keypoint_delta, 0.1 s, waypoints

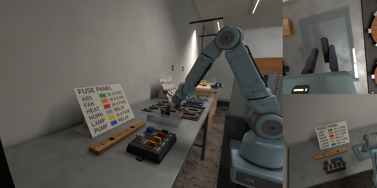R 170 253 882, -53 80 28, 47 1 88, 32. Base. Camera 323, 0 16 99, 100 -2 0

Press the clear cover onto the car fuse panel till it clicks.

R500503500503499504498499496 B500500500
